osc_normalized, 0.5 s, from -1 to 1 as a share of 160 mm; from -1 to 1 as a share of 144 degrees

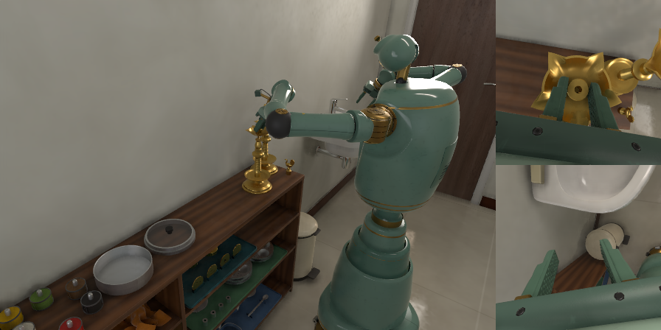R 357 -482 1076, 50 -2 -86, -81 -37 -46, 56. L 536 224 1094, 53 -1 -85, -4 -100 -2, 27. Base. Camera -288 1342 1621, 55 -70 -45, -78 -63 2

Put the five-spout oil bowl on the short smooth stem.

[0.000, 0.000, 0.000, 0.000, 0.000, 0.000, -0.02, -0.004, 0.004, -0.142, 0.000, 0.000, 0.000, 0.23, 0.000, 0.000, 0.000]
